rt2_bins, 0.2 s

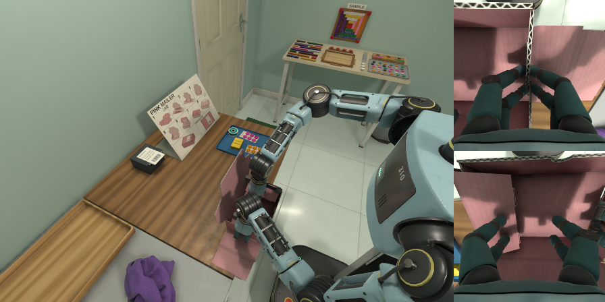R 442 -42 834, 0 -5 -100, 2 100 -5, 69, tips 18 -43 131, 19 43 131, -19 43 131, -19 -43 131. L 434 104 786, 0 0 -100, 1 100 0, 0, tips 18 5 130, 19 -10 130, -19 -6 131, -19 9 130. Base. Camera 343 461 1636, 29 -62 -72, -90 -43 0

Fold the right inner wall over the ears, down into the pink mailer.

0 128 128 128 128 128 128 96 128 128 128 128 128 128 128 128 128 128 128 128 128 128 127 128 128 128 255 128 128 128 128 128 128 128 128 128 128 128 128 128 128 128
